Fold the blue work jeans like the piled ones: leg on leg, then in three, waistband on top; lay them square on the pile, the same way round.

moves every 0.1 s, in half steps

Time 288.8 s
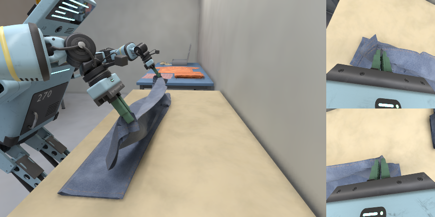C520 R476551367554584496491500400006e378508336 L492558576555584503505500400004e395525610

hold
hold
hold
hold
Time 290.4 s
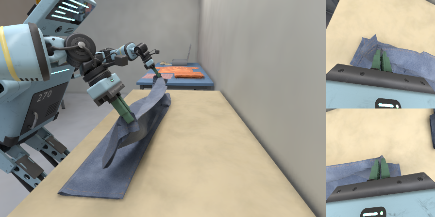C520 R476551367554584496491500400006e378508336 L492558576555584503505500400004e395525610

hold
hold
hold
hold
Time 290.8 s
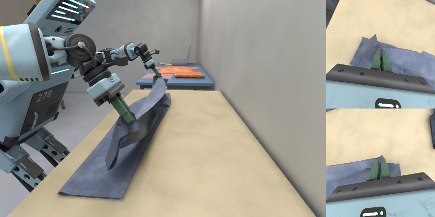C520 R476551367554584496491500400006e378508336 L492558576555584503505500400004e395525610

hold
hold
hold
hold
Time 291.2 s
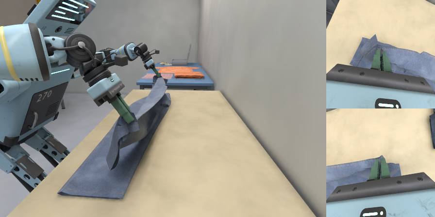C520 R476551367554584496491500400006e378508336 L492558576555584503505500400004e395525610

hold
hold
hold
B498500500
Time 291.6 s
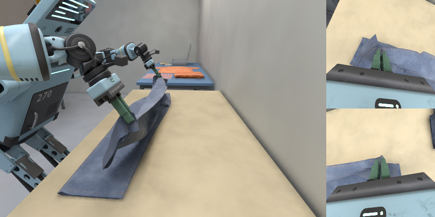C520 R476551367554584496491500400006e378508336 L492558576555584503505500400004e395525610

B487500500
B474500500
B467500500
B472500500
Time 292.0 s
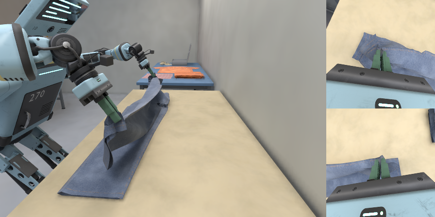C520 R465551368554584496491500400006e369508337 L480557577555583502505500400004e387525611

hold
hold
hold
hold
